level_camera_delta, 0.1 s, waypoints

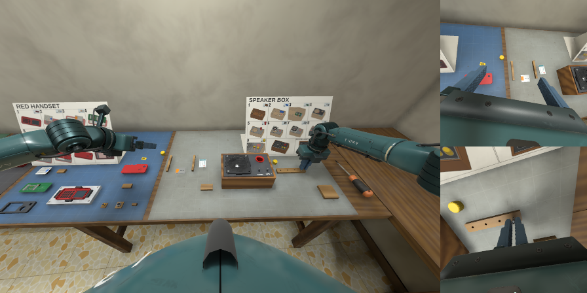R 389 536 434, 0 100 0, 100 0 0, 8. L -297 356 397, 19 71 67, 97 -3 -25, 110. Base. Head 0 43. Camera 573, 0 68 73, 100 0 0

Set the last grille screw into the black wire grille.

R478464494500490501492 L500500500499500500500 B500500500
